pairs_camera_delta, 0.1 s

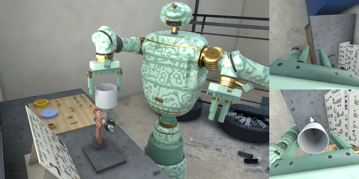R -121 -1 878, -3 92 38, -89 15 -43, 110. L 302 105 778, -25 96 11, -94 -21 -27, 34. Base. Camera 708, 4 -93 -37

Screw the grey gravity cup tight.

R: position x=+2 y=+0 z=+1 rotation rx=+0.7 ry=-25.1 rz=-9.9 | L: position x=+0 y=+0 z=+0 | base forward=+0 left=+0 turn_left=+0.0
